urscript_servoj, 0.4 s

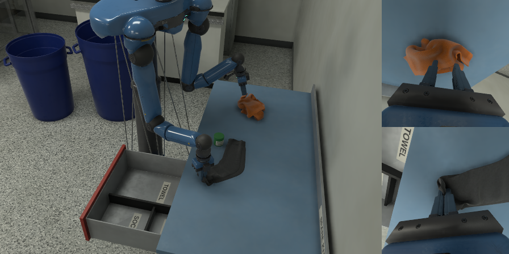R joints 4 5 102 1 -107 22, 462 -238 210, 1 1 -100, 43 90 1, 6. L joints 43 -13 139 0 -110 -3, 293 411 310, 19 17 -97, -63 78 1, 37. Torso joints 734. Base. Camera 1107 -1213 1458, -46 63 -63, 79 61 2
servoj([0.0646, 0.0849, 1.7865, 0.0103, -1.8660, 0.3860]) # right
rq_move(240) # right
servoj([0.7436, -0.2345, 2.4247, 0.0032, -1.9283, -0.0606]) # left
rq_move(154) # left
set_torso([0.734])
set_base([0.000, 0.000, 0.0000])

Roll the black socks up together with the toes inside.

servoj([-0.0464, 0.1159, 1.7493, -0.1661, -1.9101, 0.4480]) # right
rq_move(239) # right
servoj([0.7422, -0.2330, 2.4248, 0.0026, -1.9303, -0.0595]) # left
set_base([0.000, 0.000, 0.0001])
